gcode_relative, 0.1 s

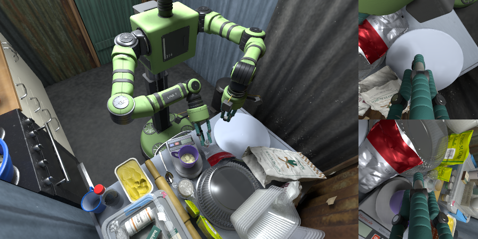R 532 -151 1035, 73 -22 -64, 62 -18 77, 26. L 513 -20 1082, 0 -1 -100, -96 27 0, 21. Camera 741 -455 1679, -46 36 -81, 61 79 1

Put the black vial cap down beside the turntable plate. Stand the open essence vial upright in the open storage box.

T1 G91 G1 X6.8 Y-14.9 Z1.1 A-0.1 B0.0 C-3.8 S11.7
T2 G91 G1 X0.4 Y4.1 Z-8.3 A0.1 B-0.2 C-0.3 S9.5
